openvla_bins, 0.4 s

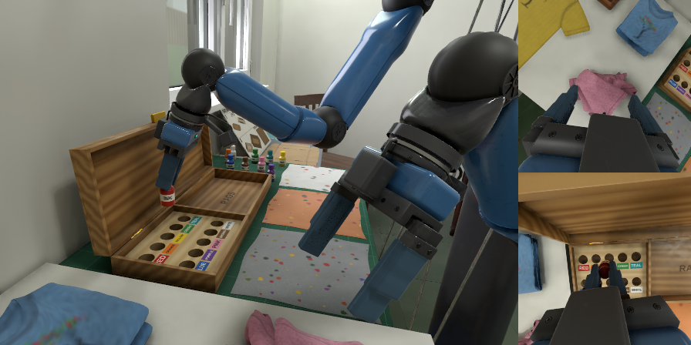R -182 15 652, -38 86 34, 10 -33 94, 19. L 78 97 330, -54 84 12, -30 -32 90, 94. Base. Camera 391, 4 -94 -33

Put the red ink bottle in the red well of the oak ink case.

111 166 86 128 120 125 36 128 128 128 128 128 128 255 128 128 128
